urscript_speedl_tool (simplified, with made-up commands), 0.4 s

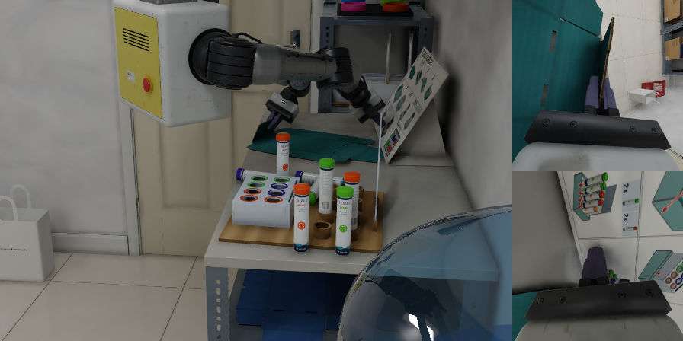R 393 617 2180, 64 74 22, 76 -65 -1, 0. L 39 635 2188, -57 70 -42, -81 -40 44, 4. Base. Camera 1528, 0 34 94, 100 0 0

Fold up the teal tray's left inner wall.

right: speedl(in_tool([0.000, 0.000, 0.000, 0.00, 0.00, 0.00]), a=5)
right: rq_move(241)
left: speedl(in_tool([0.007, 0.000, 0.007, 0.00, 0.01, -0.03]), a=5)
left: rq_move(255)
set_base([0.000, 0.000, 0.000])
